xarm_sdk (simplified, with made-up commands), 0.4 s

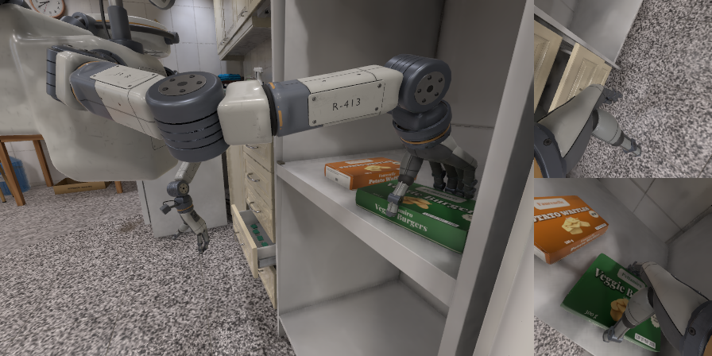R 623 -214 780, -1 7 -100, 88 48 2, 96, tips 16 -21 118, 21 115 119, 4 113 122, -12 115 116, -28 107 101. L 37 200 437, -40 8 -91, -90 14 41, 96, tips 15 12 123, 21 -106 124, 4 -106 125, -13 -107 122, -28 -104 102. Camera 378 -612 959, -4 95 -31, 100 3 -3
right.set_servo_cartesian([622.9, -213.6, 780.5, 178.8, -3.9, 118.9])
right.set_gripper_position(850)
right.move_thumb(15.8, -21.3, 117.9)
right.move_index(21.2, 114.9, 118.6)
right.move_middle(4.1, 112.8, 122.4)
right.move_ring(-12.1, 114.8, 116.4)
right.move_little(-27.9, 106.6, 100.8)
left.set_servo_cartesian([37.1, 199.8, 436.8, 155.7, 1.0, -99.3])
left.set_gripper_position(850)
left.move_thumb(15.1, 12.0, 123.1)
left.move_index(21.1, -105.7, 124.2)
left.move_middle(4.0, -106.2, 125.3)
left.move_ring(-12.5, -106.9, 121.5)
left.move_little(-28.1, -104.4, 102.2)

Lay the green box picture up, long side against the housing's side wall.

right.set_servo_cartesian([618.1, -203.1, 817.5, 179.1, -4.1, 124.5])
right.move_thumb(14.5, -10.9, 121.6)
right.move_index(21.2, 107.4, 121.5)
right.move_middle(4.1, 104.0, 124.3)
right.move_ring(-12.2, 114.8, 116.4)
right.move_little(-28.0, 106.4, 101.3)
left.set_servo_cartesian([37.2, 199.8, 437.1, 155.7, 1.0, -99.3])
